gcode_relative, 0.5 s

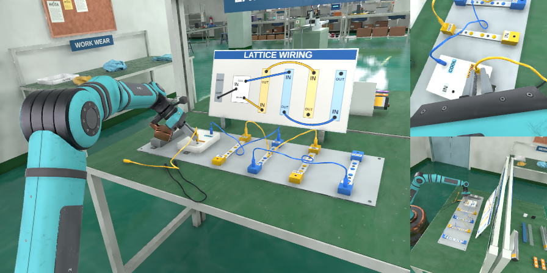R 939 58 63, 16 -62 -77, -97 -25 0, 10. Camera -28 -393 503, 85 36 -39, 35 -93 -9

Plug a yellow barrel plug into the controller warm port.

G91 G1 X-0.4 Y-0.4 Z-18.8 A1.3 B0.2 C0.0 S0.0
